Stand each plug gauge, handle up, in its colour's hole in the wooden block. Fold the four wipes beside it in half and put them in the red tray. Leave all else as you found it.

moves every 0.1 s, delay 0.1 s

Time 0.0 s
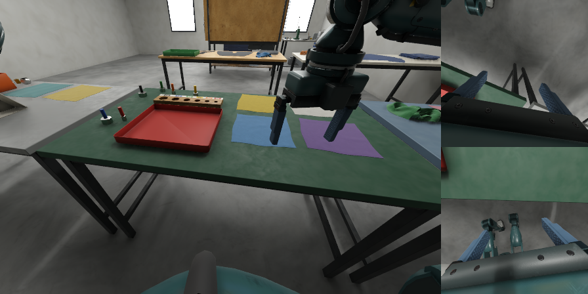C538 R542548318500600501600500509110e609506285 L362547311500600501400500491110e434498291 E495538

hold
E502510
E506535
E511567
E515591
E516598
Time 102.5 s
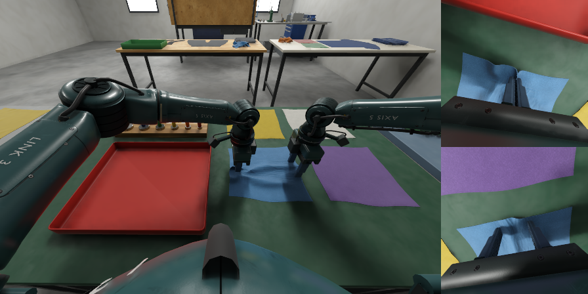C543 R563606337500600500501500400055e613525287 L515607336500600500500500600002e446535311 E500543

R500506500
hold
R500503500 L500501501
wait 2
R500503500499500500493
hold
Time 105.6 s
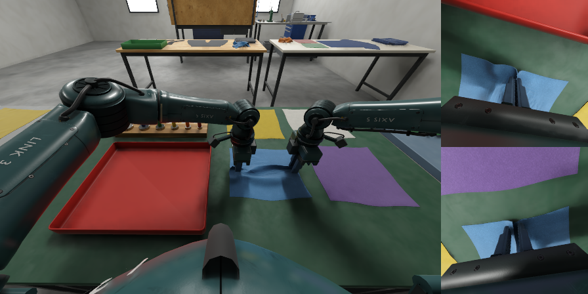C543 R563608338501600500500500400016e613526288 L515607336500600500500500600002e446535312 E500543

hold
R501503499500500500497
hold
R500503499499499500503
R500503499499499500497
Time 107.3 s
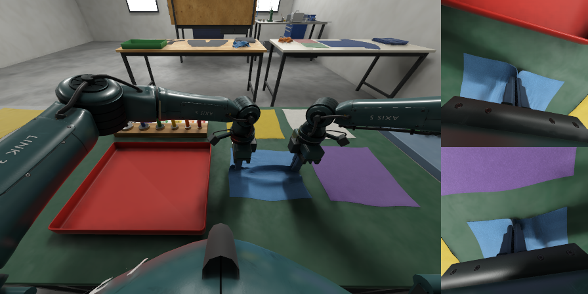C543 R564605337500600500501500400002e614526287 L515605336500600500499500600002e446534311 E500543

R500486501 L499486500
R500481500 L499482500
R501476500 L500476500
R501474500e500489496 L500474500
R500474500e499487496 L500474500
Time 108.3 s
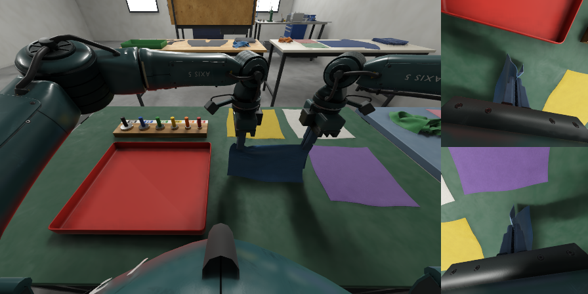C543 R564578337500600500500500400002e615516282 L515578336500600500499500600002e445520309 E500543

R501475500 L500475500
R501479500 L500479500
R500485500 L499485500
R500493500 L499493500
hold
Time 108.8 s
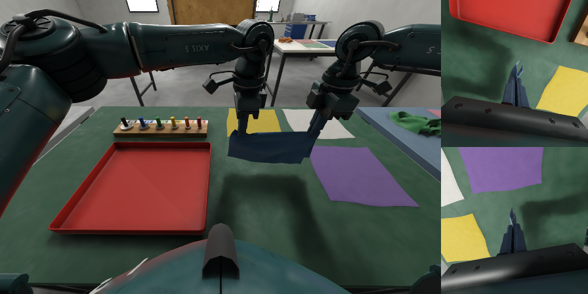C543 R564568337500600500500500400002e614513281 L515568336500600500500500600002e445515308 E500543

hold
hold
L500500500
hold
hold
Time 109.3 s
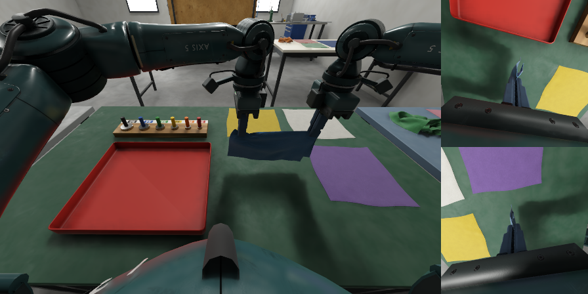C543 R564568337500600500500500400002e614513281 L515568336500600500500500600002e445516308 E500543

hold
hold
hold
hold
hold
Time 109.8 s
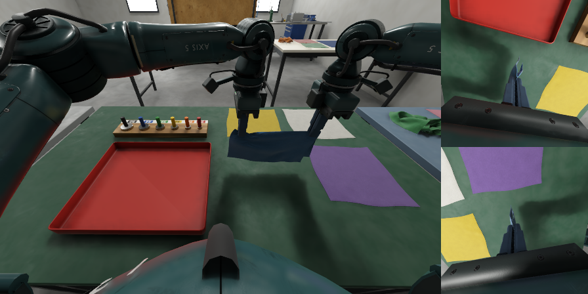C543 R564568337500600500500500400002e614513281 L515568336500600500500500600002e445515308 E500543

hold
hold
hold
hold
hold
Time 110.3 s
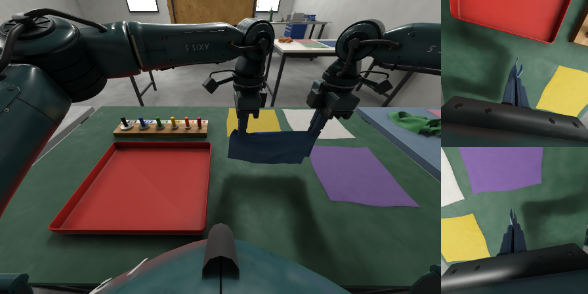C543 R564568337500600500500500400002e614513281 L515568336500600500500500600002e445515308 E500543

hold
hold
hold
hold
hold
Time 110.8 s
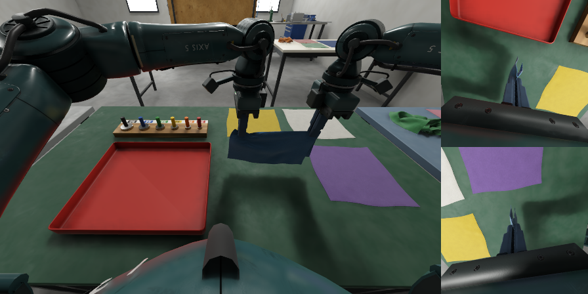C543 R564568337500600500500500400002e614513281 L515568336500600500500500600002e445515308 E500543

hold
hold
hold
hold
hold
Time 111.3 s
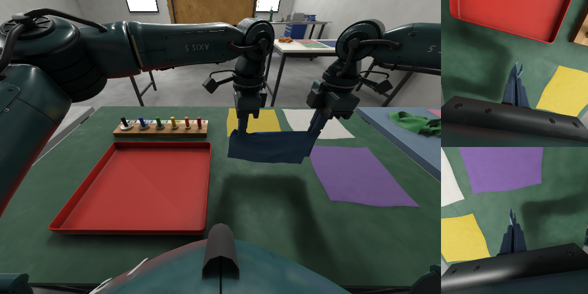C543 R564568337500600500500500400002e614513281 L515568336500600500500500600002e445515308 E500543

hold
hold
R496497501 L496498501
R492494503 L491495503501500500500
R487491504501500500500e490491506 L486491504
R483490504 L482489505501500500500
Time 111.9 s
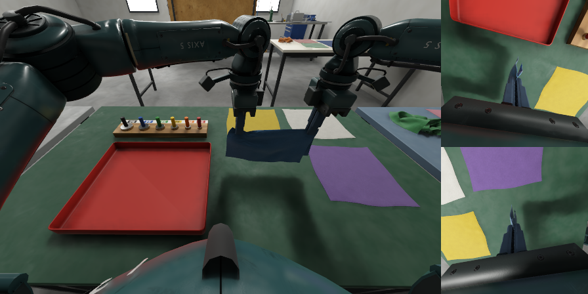C543 R561567338500600500500500400002e613512282 L512567337500600501500499600002e443515307 E500543

R478492505502500500500 L478491506501500500500
R474495506 L474495506501500500500
R470497507501500499500 L469498507502500501500
R467499507502500500500 L466499507
R466500507 L465500507501500500500
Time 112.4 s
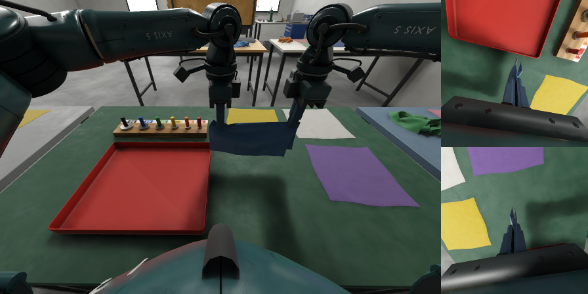C543 R547563341500600503500503400002e604508288 L498563340500600504500496600002e432513306 E500543

R466500507502500500500e475493514 L465500506501500500500
R466500507e473492514 L465500507501499501500
R466500507502500500500 L465500507502499501500
R467501507502500500500 L466500507
R467500508 L466500507501500500500
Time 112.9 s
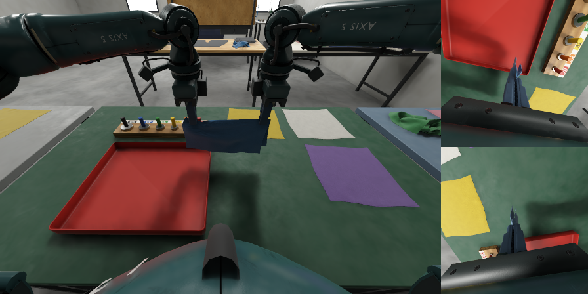C543 R528564345500600506500506400002e590505296 L479563344500600506499494600002e416514302 E500543

R466500508502500500500 L465500507502500500500
R466500507 L465500507
R466500507502500500500 L465500507501500501500
R467500508502500500500 L465500507502500501500
R467500508502500500500e468500505 L465500507
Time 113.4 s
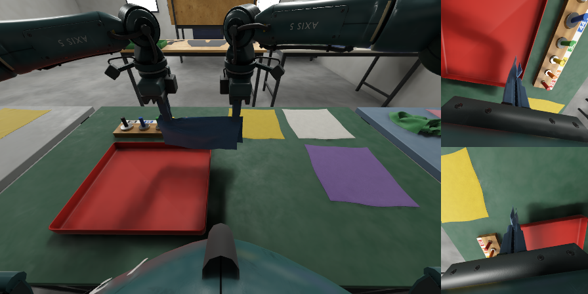C543 R508564348500600508500508400002e573505302 L459563348500600509499491600002e403517296 E500543

R467500508502500500500e467500504 L466500507501500500500e482502487
R467500508502500500500 L466500507502500501500e483502487
R468500508502500500500 L467501507502500501500e485502488
R473502508502500500500 L471503506
R478503508502500500500 L476503507501500500500
